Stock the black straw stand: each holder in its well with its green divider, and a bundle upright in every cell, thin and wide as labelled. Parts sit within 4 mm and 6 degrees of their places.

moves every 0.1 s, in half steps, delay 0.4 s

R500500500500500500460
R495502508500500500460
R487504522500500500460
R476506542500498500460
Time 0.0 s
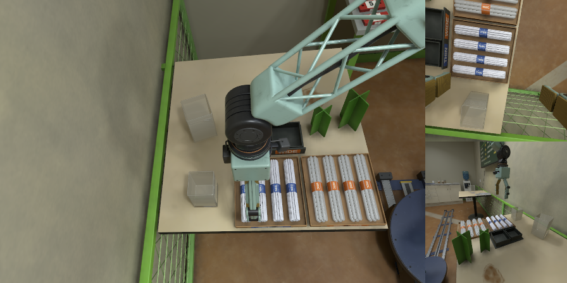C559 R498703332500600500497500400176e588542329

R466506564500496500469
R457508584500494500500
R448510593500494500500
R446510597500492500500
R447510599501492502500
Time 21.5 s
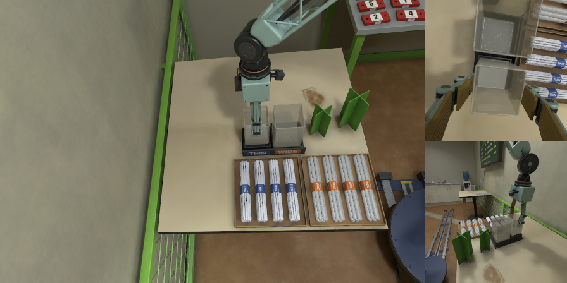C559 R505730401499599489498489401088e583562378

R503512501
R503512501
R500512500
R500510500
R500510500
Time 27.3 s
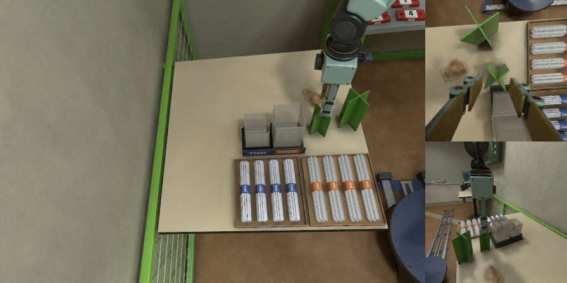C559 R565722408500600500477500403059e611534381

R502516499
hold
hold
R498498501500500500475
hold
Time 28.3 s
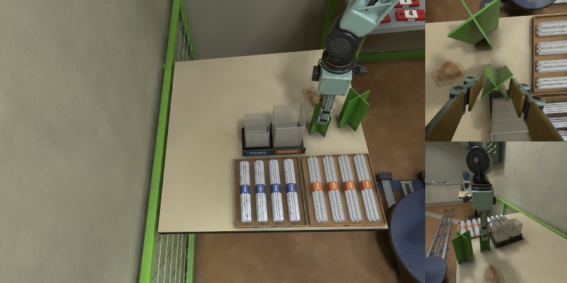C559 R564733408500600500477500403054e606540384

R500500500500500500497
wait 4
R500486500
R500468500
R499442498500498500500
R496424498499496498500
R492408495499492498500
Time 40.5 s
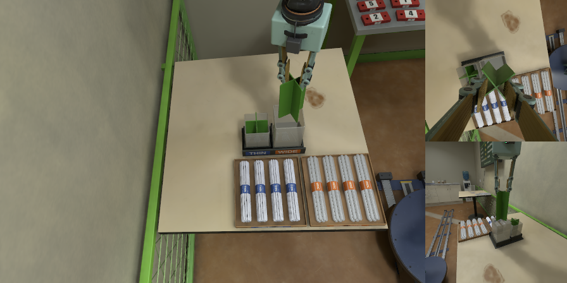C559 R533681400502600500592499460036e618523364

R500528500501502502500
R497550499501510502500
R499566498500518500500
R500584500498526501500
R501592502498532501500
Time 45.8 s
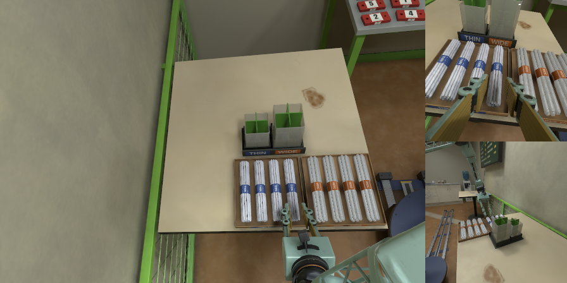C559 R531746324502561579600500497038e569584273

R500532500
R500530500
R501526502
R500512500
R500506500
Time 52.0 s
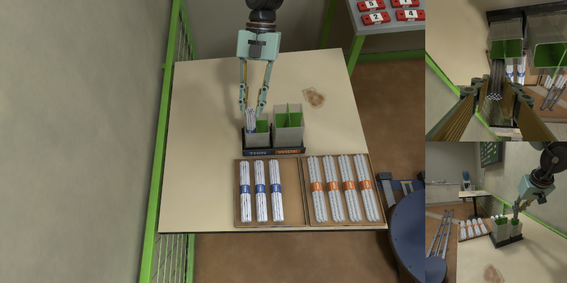C559 R502711400483578440596500472033e591568402

R500500500502500499508
hold
hold
hold
hold
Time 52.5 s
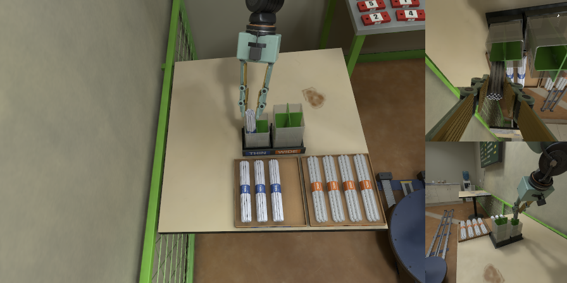C559 R502712400483578440596500472033e591568402

hold
hold
hold
hold
hold
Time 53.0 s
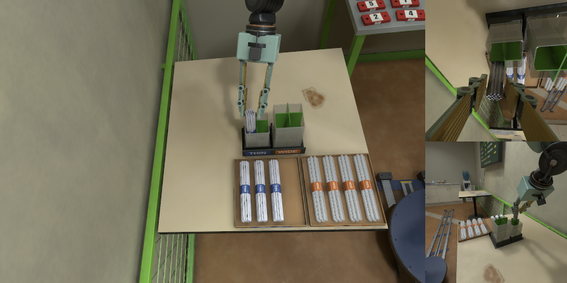C559 R502712400483579441596500472041e591568402

hold
hold
R500486500
R500470500
R500452500
R501446497
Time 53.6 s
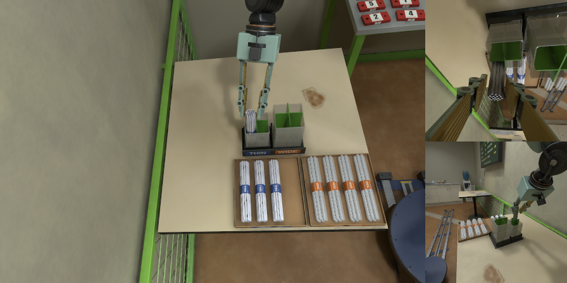C559 R502712400483579441596500472041e591567402

R501442483508498498500
R501448467517496497497
R502470448526496494500
R504496440534496491500
R505514434538494489500
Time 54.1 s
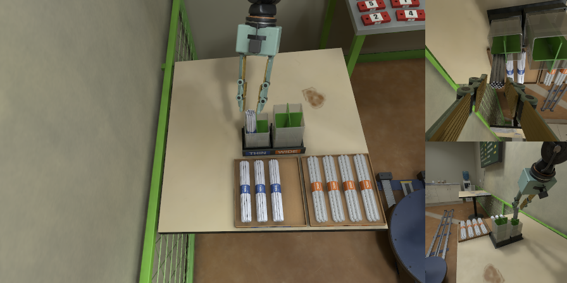C559 R502701400483579441596500472041e595559397

R506522436538494489500
R507528438538494489500
R509532437538494489500
R510536438538494489500
R512538437538494489500
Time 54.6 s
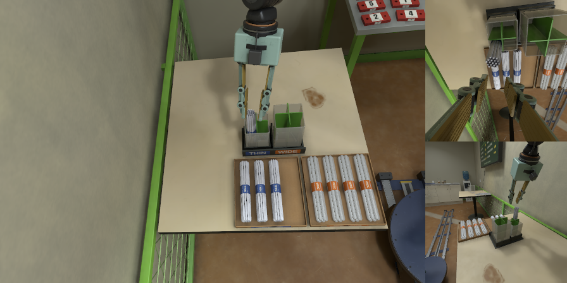C559 R503698385490593464597501476038e596545375

R513540439537494492500
R512542437537494492500
R513546436539494491500
R513546436540492493500
R516546437538492494500
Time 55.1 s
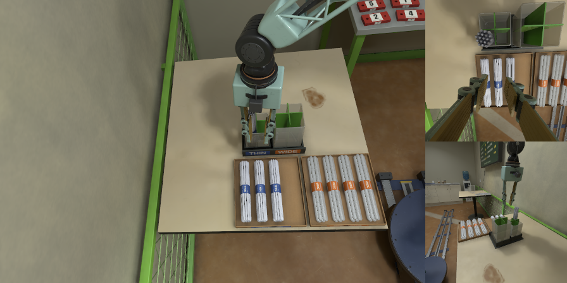C559 R506707369499600495598500481038e591542351

R514548438538494494500
R515550440539494495500
R517550439539492495500
R518548440537492496500
R516552441538494498500
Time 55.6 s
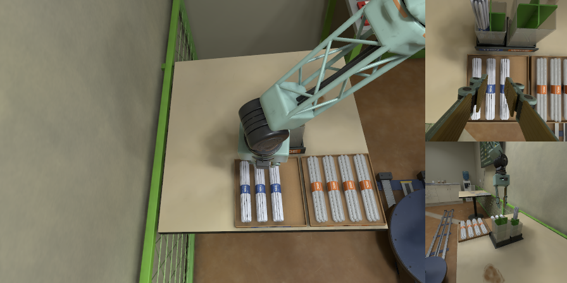C559 R510719352504596529599499487038e582550325

R517552443538494498500
R516552441538494498500
R517552446534494498500
R516550453530494499500
R512542470521496499500
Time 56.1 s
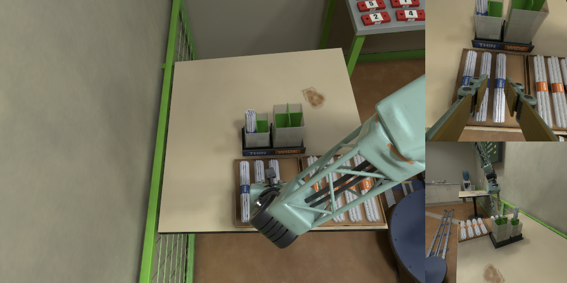C559 R514732336504580559600500493038e572567296

R507534484513496499500
R504518495
hold
hold
hold
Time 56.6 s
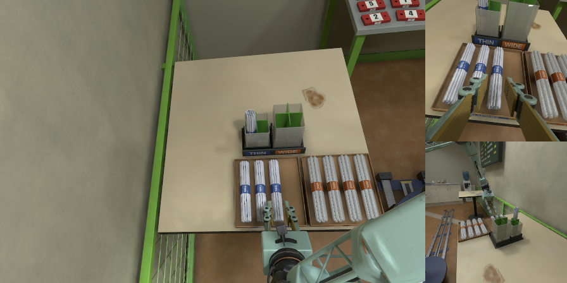C559 R518745324502562578600500497038e567588276

R500514500
R501526502
R498534501
R498532501
R500532500499500498500
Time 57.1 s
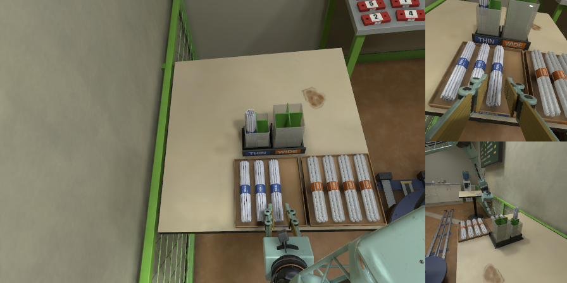C559 R518746324501561579600500498038e566589275

R503528501
R500514500
hold
R500500500498500501500
R500500500498500501493
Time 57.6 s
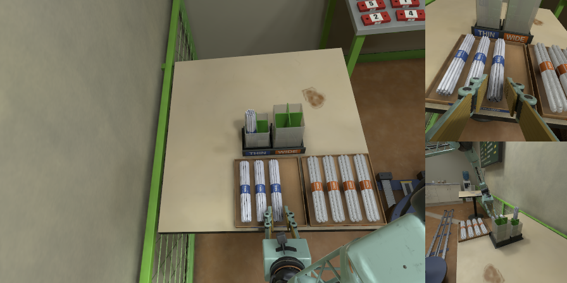C559 R518755324503561579600499498038e563597275

R500500500
hold
hold
hold
hold
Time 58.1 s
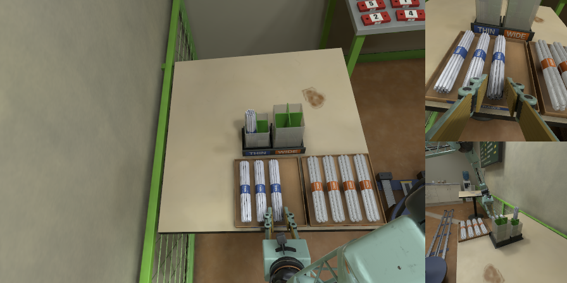C559 R518756324502562578600500498038e563597275

R500484500500500500497
R500466500
R499442505494502501500
R495426512488506503500
R491420524478510506500
R488426530470514508500
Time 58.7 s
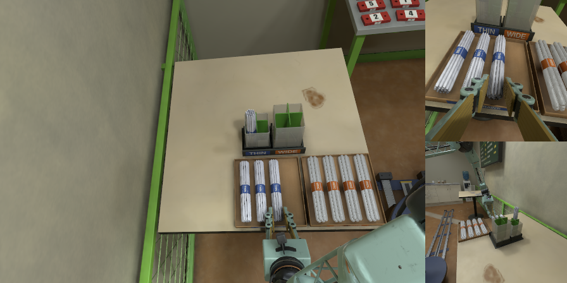C559 R518754324502562579600500498033e564594275

R488432535466516509500
R488434535464516510500
R489438537464514510500
R487440538464514510500
R490442538464516510500
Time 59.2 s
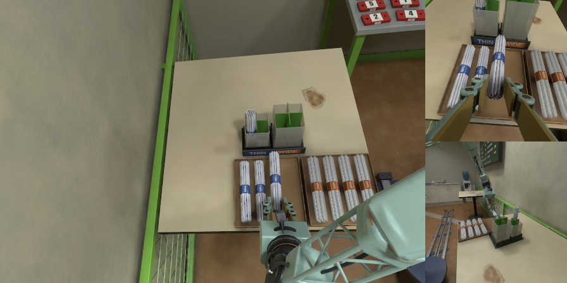C559 R516735329503575566599504490033e573568292

R490442538465516511500
R491442540465514511500
R489444541465514511500
R490444546466514513500
R494444548466516513500
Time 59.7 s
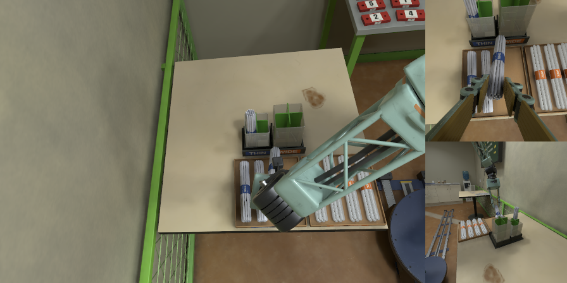C559 R513719339502592539596509475033e585546316

R496444551466516513500
R492444553466514513500
R495444554466514513500
R496446556466516513500
R498446559467516515500
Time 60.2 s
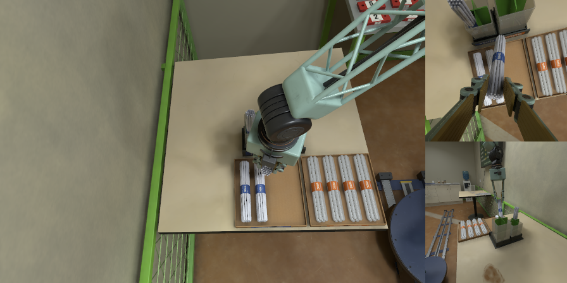C559 R511703350493599510591510459033e599533338

R501444560467516515500
R504444562468516517500
R509446569468516517500
R513452581468516517500
R515460591470516516500
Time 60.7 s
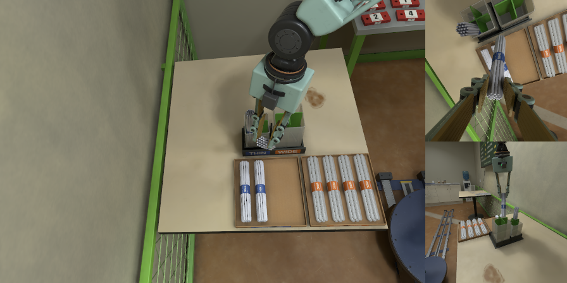C559 R510688366480596482583507445033e611526357

R515474591473514514500
R515488584479510512500
R511504561487508510500
R508512537
R504510514498502501500
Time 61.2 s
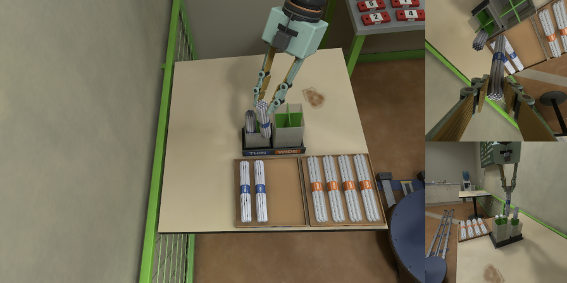C559 R513675387462584462573502431033e622525377

hold
hold
hold
hold
R500512500
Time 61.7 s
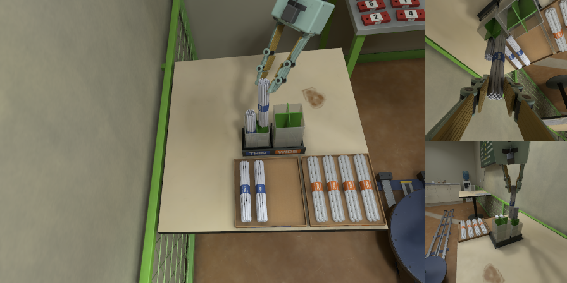C559 R515676399455578456569500428033e623528386

R500524500
R498534501
R497536502
R498550501
R500568500
